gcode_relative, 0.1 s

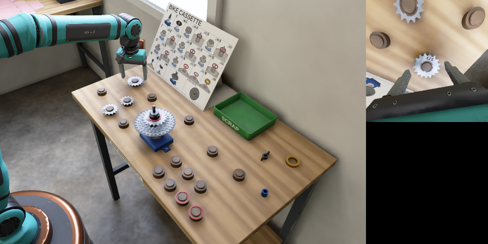R 747 34 43, 1 0 -100, -57 82 0, 86. Base. Camera 97 -847 789, 54 49 -69, 68 -73 0

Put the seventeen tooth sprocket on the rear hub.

G91 G1 X0.1 Y0.0 Z-3.8
